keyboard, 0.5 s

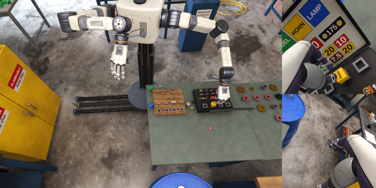R -111 638 524, 0 100 0, -22 0 -98, 96, tips 15 -12 123, 21 106 124, 4 106 125, -13 107 122, -28 104 102. L 508 1013 520, 0 100 -2, 5 2 100, 0, tips 15 -36 124, 16 -58 126, 7 -44 74, -10 -40 66, -22 -39 59. Base. Camera 2019, -3 86 50, 100 4 0

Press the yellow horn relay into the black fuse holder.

L> f7 i1 q4 x1
